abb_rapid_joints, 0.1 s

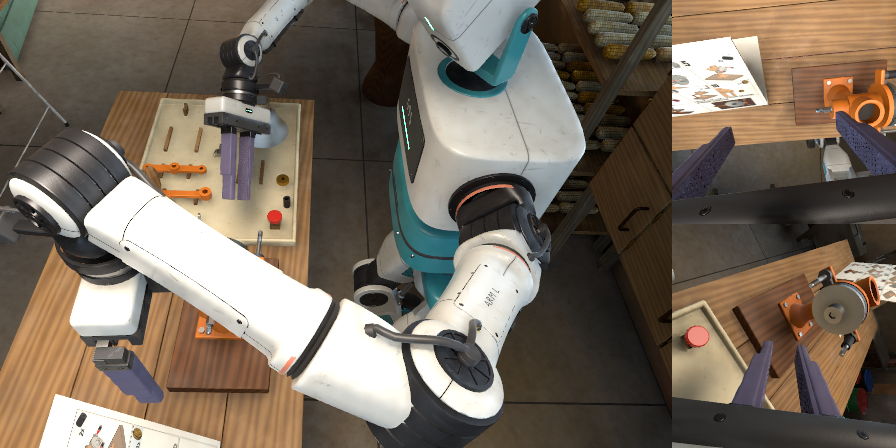R joints 94 47 -101 109 -56 39 -100, 437 2 146, 2 78 -62, 58 50 64, 29. L joints 133 50 -113 80 -66 106 -150, 470 350 311, 0 0 -100, 4 -100 0, 128. Torso joints 355. Base. Camera 305 577 835, -6 -59 -80, -100 2 6
T_ROB_R: MoveAbsJ [93.8,46.8,-100.6,109.2,-55.9,38.6,-100.4], vmax, fine, tool0;
T_ROB_R: g_MoveTo 28.5;
T_ROB_L: MoveAbsJ [133.3,50.3,-112.9,80.3,-65.6,106.2,-149.8], vmax, fine, tool0;
T_ROB_L: g_MoveTo 128.0;
Set_torso [354.5];
Set_base [0.0,0.0,0.0];

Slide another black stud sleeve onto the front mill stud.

T_ROB_R: MoveAbsJ [104.6,45.2,-107.0,114.5,-64.5,45.8,-87.7], vmax, fine, tool0;
